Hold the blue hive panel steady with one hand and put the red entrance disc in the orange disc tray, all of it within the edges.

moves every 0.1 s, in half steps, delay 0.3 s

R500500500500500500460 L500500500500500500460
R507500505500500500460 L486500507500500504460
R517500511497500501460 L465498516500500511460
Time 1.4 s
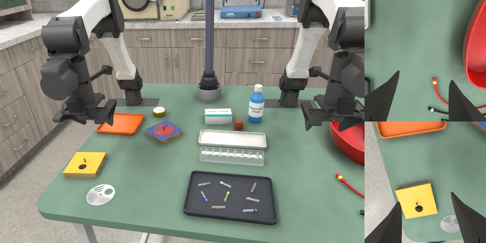C531 R441594406501600503599499489075 L588595391500600503599501489075

R528502522496500500460 L437496532501500520460
R540502529496500500467 L408492544500500526474
R547502532 L392490553500500532500
R552504537495500502500 L385488554501498535500
R557506541 L383490558500498537500
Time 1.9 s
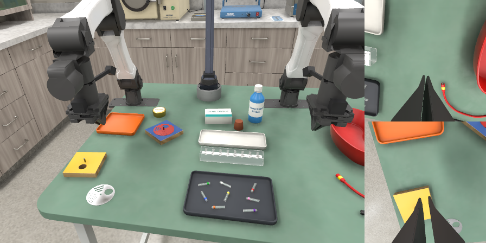C531 R444595408501600503599499489000 L580596394492600505599509489000

R560508544495500502500 L381490557500498537500
R562508545495500502500 L382490560502500538500
R562510545495500502500 L380488561502500538500
R562510545495502502500 L380488561502500538500
R559510546495502502500 L381488559502498538500
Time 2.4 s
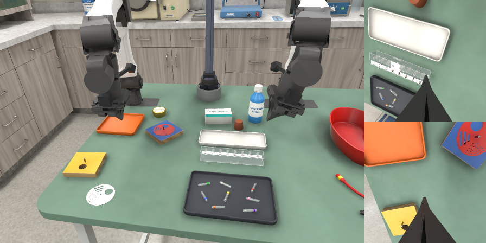C531 R457597417501600501599499489000 L554595407465593506593535490000

R559510546495500502500 L381490557503498536500
R559510546493500501500 L381494559503500536500
R558514543 L381504557502500533500
R553518539 L384520551501500529500
R543526533497500503500 L392536542502500520500
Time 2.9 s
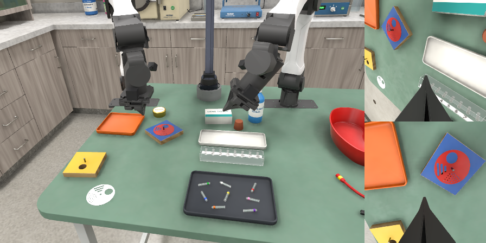C531 R472600428500600499599500489000 L526594420440580507579561492000

R529532525 L405556532504502512500
R519534517 L424566521
R509534510501500503500 L443560511503500499500
R504526506 L465542507
L480522502
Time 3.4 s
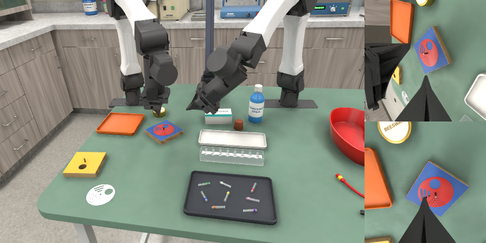C531 R482606436499600497599500489000 L501599428426567507566575492000

hold
hold
R502516505502500501500 L491518490504498502500
R508522508503498497500 L491536485511498500500
R510526506 L489546489513500499500
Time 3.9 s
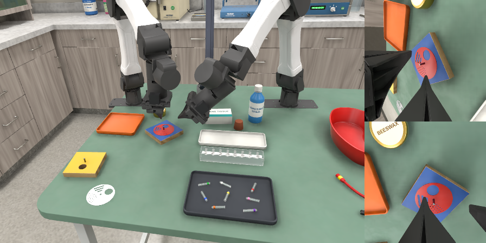C531 R483608436499600497599500489000 L496606430427568509567574493000

R512524503502498494500 L494544489511498500500
R512522503 L503542493509498499500
R511520505500498494500 L513548499507498494500
R509518504 L528560510508496486500
R507516503 L538570513507496477500
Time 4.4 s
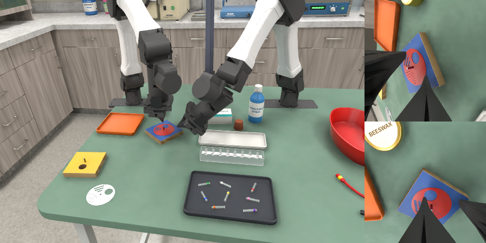C531 R484612437502600498599498490000 L495614429428568513568573498000

R505512504 L554592520509494467500
L567608526513494458500
R504508506 L569610526
L569608526514494456500
hold
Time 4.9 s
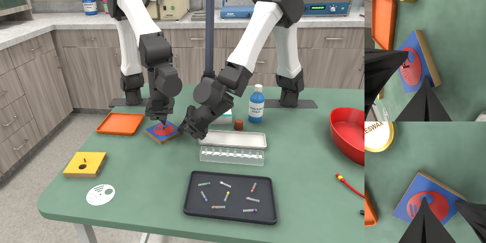C531 R485614436504600497599496490000 L496617428428568512568573499000

hold
R502516505503500499500
R498524504503502499500
R489516506500500500500
R478506506 L569608526
R474506500504500502500
R475508487506500500500
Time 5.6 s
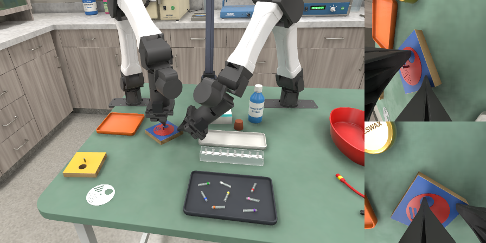C531 R485615436504600497599496490000 L496617428427568512568573499000

R479508483506500500500
R479508476506500502500
R484508472502500501500
R485508468
R487506462
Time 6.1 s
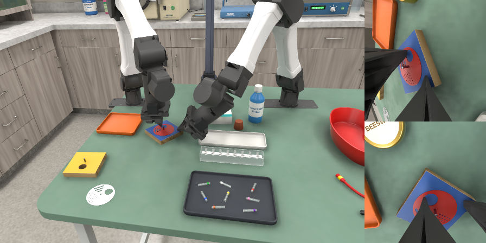C531 R482615436506600500599494490000 L496617428427568512568573499000

R490506457492500503500
R495506455
R500506457493500501500
R508506460
R513506462
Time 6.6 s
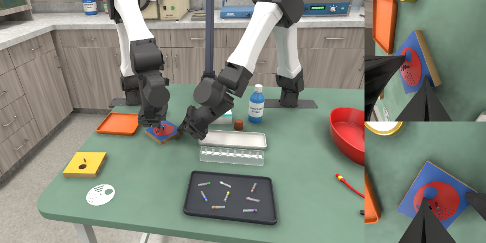C531 R480615432507600503599493490000 L496617428427567512568573499000

R516508461488500502500
R517508459487502501500
R516508466487500501500
hold
hold
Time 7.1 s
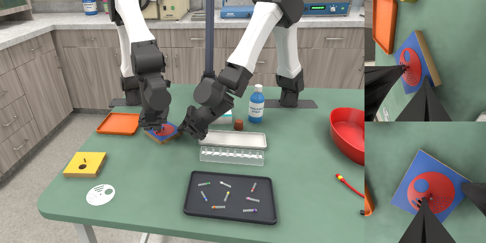C531 R482615428506600503599494490000 L496617428427567512568573499000

R506480485489498500500
R502456501488494502500
R498458525491496501500
R498478540
R497508540496500500500
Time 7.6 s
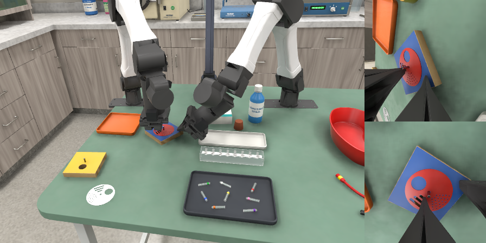C531 R482614428505600501600495491000 L496617428427567512568573499000

R497528529501500503500
R497538514503500503500
R494538504504500506500
R489526491503502503500
R482512480
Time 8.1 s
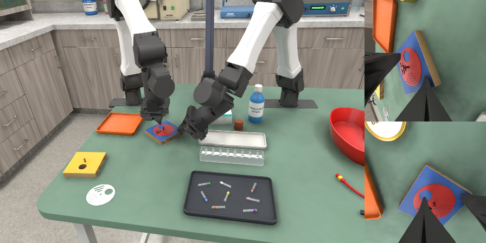C531 R482613435505600499600495493000 L496617428427567512568573499000

R484506472500500500500
R485506463497500501500
R489506459
R494506456494500500500
R500506457
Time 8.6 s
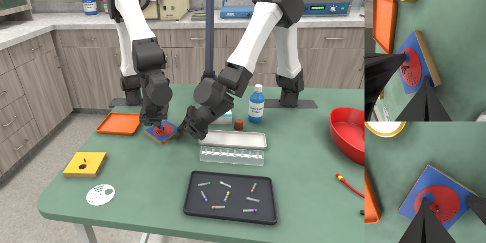C531 R480616433505600501600495493000 L496617428427567512568574499000

R506504455
R514504456492502499500
R520504456
R522506457488502497500
R524506458486500498500
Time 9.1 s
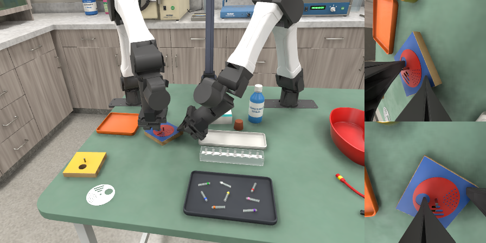C531 R480616429506600503600495493000 L495617428427567512568574499000

R520506467486500498500
R517506475
hold
hold
R501502492483492499500
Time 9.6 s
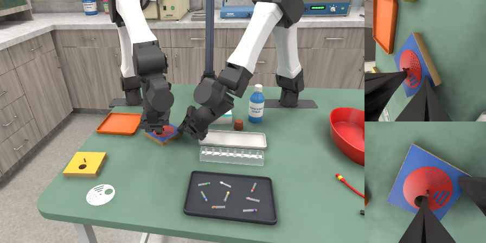C531 R483616425505600500600495493000 L495617428427567512568574499000

R491502501475486503500
R490500504469488502500
R495498502470494500500
R501498498470498499500
R501500498472500499510
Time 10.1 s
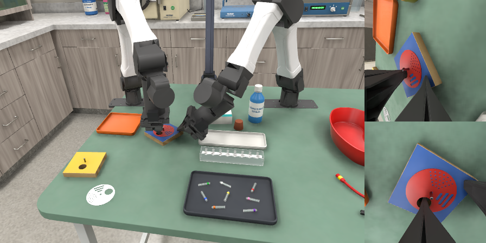C531 R481617426504600492600496498000 L496617428427567512568574499000

R500500500478500500508
R500500500483500499512
hold
hold
hold
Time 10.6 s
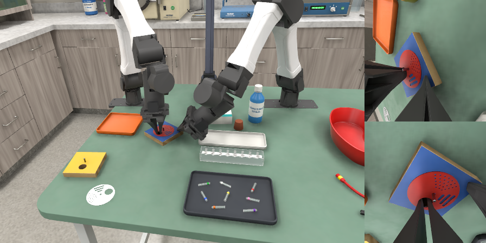C531 R481616425505596472600495500007 L495617428427567512568574499000

R501482498497500501500
R502462494496500498500
R502446496496502498500
R497440497494504498500
R482450508496512498500
R464466520499520502500
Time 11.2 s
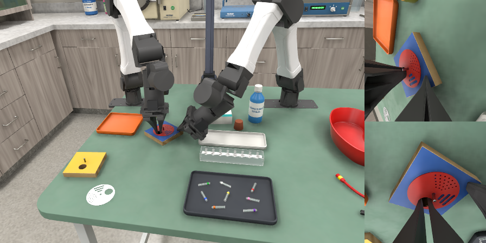C531 R481615426505596471600495500009 L495617428427567513568574499000

R444478527499532502500
R431490532499540502500
R425502540502544501500
R425506545502544501500
R423508544502544501500
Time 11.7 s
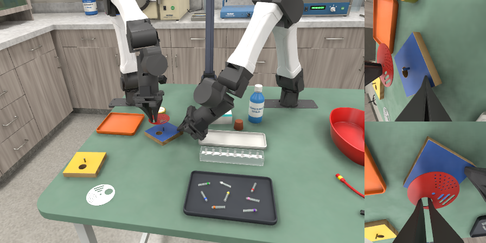C531 R476606428502595469599494489009 L495617428427567513568574499000

R423508544500544500500
R424508542500542500500
R427510546502542501500
R430510545502540501500
R439512542503536499500
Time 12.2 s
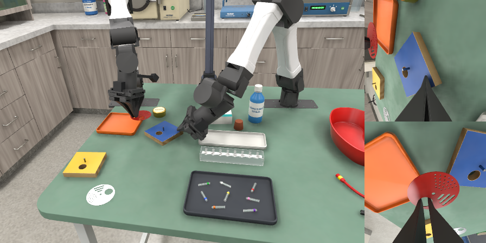C531 R459606436492595470590494457009 L495617428427567513568574499000

R454512537503528499500
R471510529503520499500
R485508520
R495504513
hold
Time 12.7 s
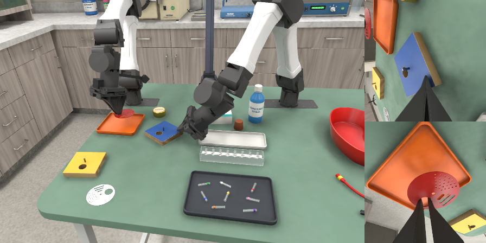C531 R444608445484595474574494433009 L495617428427567513568574499000

hold
R496524505503500497500
R490544502
R491550501
R494542500
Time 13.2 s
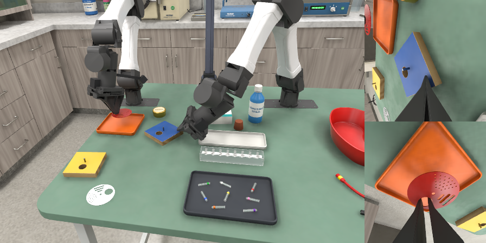C531 R441609446482595475571494430009 L495617428427567513568574499000

R497534501
R499530502
R501522503
hold
hold
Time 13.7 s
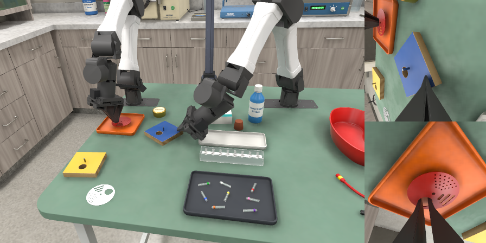C531 R440618446483595476571495429009 L495617428427567513568574499000

R501516503503498499495
R501516503503498499495
R501514503503500499495
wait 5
R501502503501500498500
R500482500498500499500
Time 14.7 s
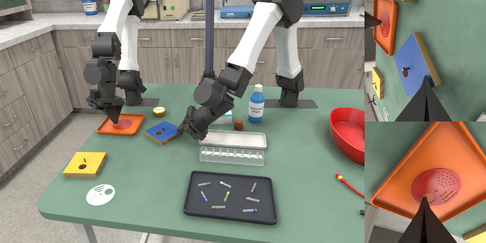C531 R440618446482595476571495429000 L495617428427567513568574499000

R499466497496500500500 L564588524510494461500
R498456495 L548550515508496471500
R495454491 L534512507505498483500
R493454495 L520474499500500494500
R492448499498500499540 L518444492497500501500
R491438501498500499540 L527424487
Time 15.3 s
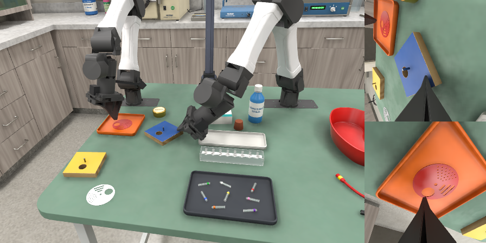C531 R440613447482595475571495429000 L496617428427567513567574499000

R488434502498500499540 L541406484493498506540
R488440502498498499540 L552400485493500506540
R490452502501498498534 L553406487495500507540
R492464503503498497500 L544422492496502505540
R495476502505500498500 L529444497498502504528
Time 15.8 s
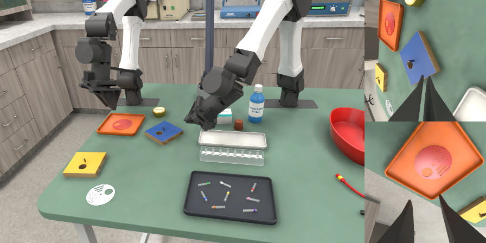C531 R437601447482595474570494429052 L503606427428568513568573500018

R497486501
L505478498
hold
hold
hold
